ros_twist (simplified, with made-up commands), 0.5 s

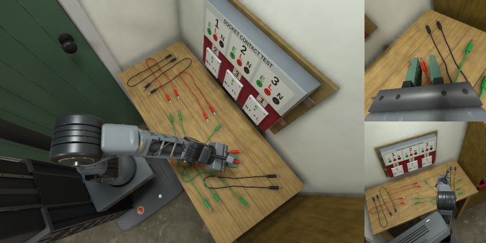R 470 -268 843, 61 -61 -50, -71 -71 0, 20. Base. Camera 294 -270 1541, 15 33 -93, 82 -56 -7

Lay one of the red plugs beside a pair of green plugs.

twist: {linear: {x: 0.012, y: 0.007, z: -0.035}, angular: {x: -0.01, y: 0.00, z: 0.03}}
gripper: {position: 0.020}
cmd_vel: {linear: {x: 0.000, y: 0.000}, angular: {z: 0.000}}
